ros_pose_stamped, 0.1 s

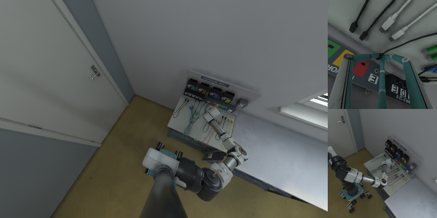R 734 -205 798, 57 8 -82, -14 99 0, 4, tips 0 -17 197, 2 2 199, -4 2 199. Base. Camera 38 17 1932, 38 18 -91, 41 -91 0
pose: {position: {x: 0.7340, y: -0.2055, z: 0.7977}, orientation: {x: -0.065, y: 0.952, z: 0.021, w: 0.298}}
gripper: {position: 0.0039}
thumb: {thumb_x: 0.0000, thumb_y: -0.0172, thumb_z: 0.1968}
index: {index_x: 0.0020, index_y: 0.0024, index_z: 0.1990}
middle: {middle_x: -0.0044, middle_y: 0.0019, middle_z: 0.1991}
base: {forward: 0.0000, left: 0.0000, turn_left: 0.000}

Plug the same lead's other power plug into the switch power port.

pose: {position: {x: 0.7306, y: -0.2022, z: 0.8029}, orientation: {x: -0.062, y: 0.951, z: 0.024, w: 0.301}}
gripper: {position: 0.0547}
thumb: {thumb_x: 0.0000, thumb_y: 0.0121, thumb_z: 0.1856}
index: {index_x: -0.0393, index_y: -0.0226, index_z: 0.1710}
middle: {middle_x: 0.0376, middle_y: -0.0218, middle_z: 0.1711}
base: {forward: 0.0001, left: 0.0000, turn_left: 0.000}
